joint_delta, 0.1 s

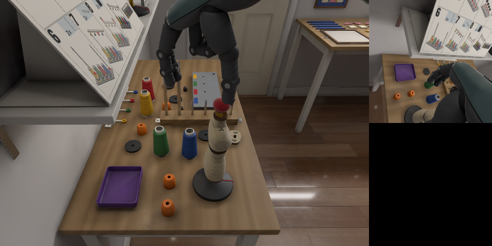R joints 114 44 -87 112 -100 106 -86, 504 -133 434, -5 4 -100, 86 -51 -6, 76, tips 15 0 124, 24 90 125, 6 93 125, -10 40 66, -21 39 59. Torso joints 738. Base. Camera 475 139 591, 13 -76 -63, -99 -16 -1

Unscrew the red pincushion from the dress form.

R604488336460609525749488t500506500i500495500m500495500r500500500l500500500 B500500500
